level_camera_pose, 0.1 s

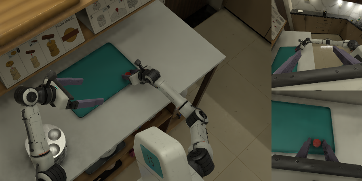R 117 1674 1131, -42 74 52, 78 0 62, 46. L -59 1187 717, 75 50 42, 60 -27 -76, 128. Base. Camera 2466, 8 85 52, 100 -10 0
R529918533458574552578500562046 L485797429575550542560473424128 B500500500

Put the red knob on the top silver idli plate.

R529918533458574552578500563006
